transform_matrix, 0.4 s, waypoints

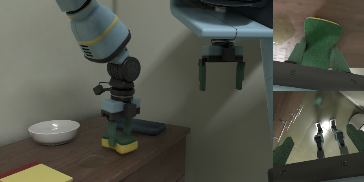R 430 31 186, -1 0 -100, 0 -100 0, 110. L 435 344 39, 8 6 -100, 57 -82 0, 46. Camera -284 439 290, 97 -20 -15, -20 -98 0
right matrix: 1.000 0.000 -0.013 0.430 0.000 -1.000 0.001 0.031 -0.013 -0.001 -1.000 0.186; gripper: 0.110
left matrix: 0.817 0.571 0.079 0.435 0.568 -0.821 0.059 0.344 0.098 -0.004 -0.995 0.039; gripper: 0.046

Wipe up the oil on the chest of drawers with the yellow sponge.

right matrix: 1.000 0.000 -0.013 0.430 0.000 -1.000 0.001 0.031 -0.013 -0.001 -1.000 0.185
left matrix: 0.816 0.572 0.078 0.411 0.569 -0.820 0.059 0.370 0.098 -0.004 -0.995 0.020; gripper: 0.044
